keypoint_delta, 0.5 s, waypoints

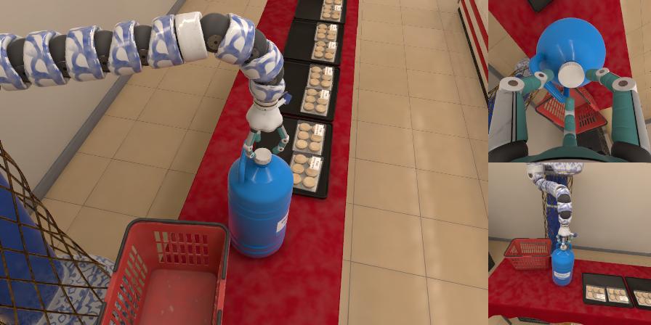R 64 751 746, 0 100 0, 31 0 -95, 57, tips 0 -36 146, 32 18 147, -32 19 146. Camera 1194, 1 74 68, 100 -2 0

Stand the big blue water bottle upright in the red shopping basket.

R488496504508504481523497509t500504500i495497500m504498500
